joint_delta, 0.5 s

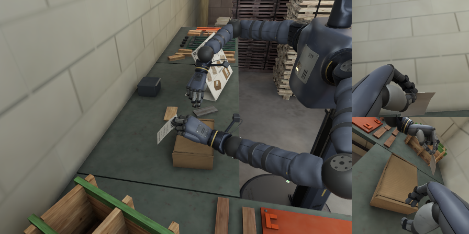R joints 85 40 -95 103 90 -44 -9, 517 -43 958, 2 4 -100, 35 94 5, 31, tips 15 24 124, 24 70 125, 6 70 125, -10 40 66, -22 39 60. L joints 59 64 -91 111 113 43 -15, 595 196 1021, 72 -58 -38, -58 -19 -79, 0, tips 14 -42 123, 22 -51 125, 6 -53 125, -10 -43 56, -22 -42 51. Torso joints 710. Base. Camera 530 873 1528, 9 -81 -58, -100 -8 -4

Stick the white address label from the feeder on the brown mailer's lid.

R490374536318596428348499t500500500i500499500m500500500r500500500l501500500 L464527485583354470608500t502483493i498511495m499507497r500500500l500500500
